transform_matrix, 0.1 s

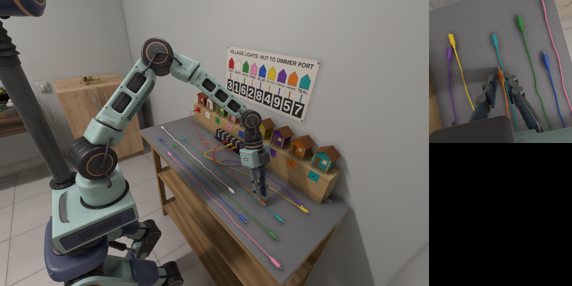R 508 -268 48, 1 -36 -93, -100 -6 1, 21. Base. Camera 51 -600 598, 49 69 -53, 82 -57 2
matrix: 0.055 -0.998 0.012 0.508 -0.932 -0.056 -0.359 -0.268 0.359 0.008 -0.933 0.048; gripper: 0.021
base: 0.000 0.000 0.000

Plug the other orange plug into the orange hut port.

matrix: 0.056 -0.998 0.014 0.509 -0.932 -0.058 -0.358 -0.265 0.359 0.007 -0.933 0.036
